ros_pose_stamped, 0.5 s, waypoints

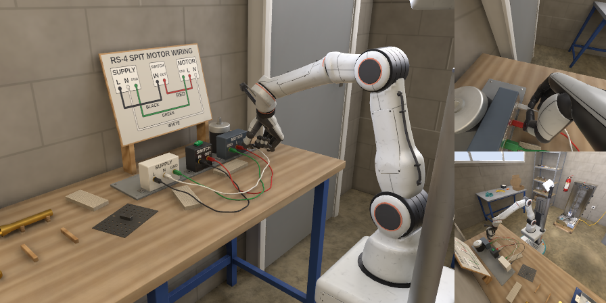R 677 -138 882, 44 25 -86, -7 -95 -32, 0, tips 23 54 154, 26 76 157, 9 62 103, -14 57 92, -30 56 83. Base. Camera -216 930 1407, 64 -68 -36, -73 -69 -1
pose: {position: {x: 0.6766, y: -0.1381, z: 0.8818}, orientation: {x: -0.962, y: 0.069, z: -0.219, w: 0.148}}
gripper: {position: 0.0000}
thumb: {thumb_x: 0.0233, thumb_y: 0.0544, thumb_z: 0.1542}
index: {index_x: 0.0263, index_y: 0.0762, index_z: 0.1566}
middle: {middle_x: 0.0093, middle_y: 0.0618, middle_z: 0.1033}
ring: {ring_x: -0.0137, ring_y: 0.0569, ring_z: 0.0915}
little: {little_x: -0.0301, little_y: 0.0559, little_z: 0.0826}
base: {forward: 0.0000, left: 0.0000, turn_left: 0.000}

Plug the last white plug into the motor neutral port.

pose: {position: {x: 0.6831, y: -0.1345, z: 0.8854}, orientation: {x: -0.962, y: 0.068, z: -0.219, w: 0.148}}
thumb: {thumb_x: 0.0264, thumb_y: 0.0680, thumb_z: 0.1476}
index: {index_x: 0.0292, index_y: 0.0627, index_z: 0.1490}
middle: {middle_x: 0.0093, middle_y: 0.0616, middle_z: 0.0943}
ring: {ring_x: -0.0136, ring_y: 0.0579, ring_z: 0.0837}
little: {little_x: -0.0296, little_y: 0.0578, little_z: 0.0757}
base: {forward: 0.0001, left: 0.0000, turn_left: 0.000}
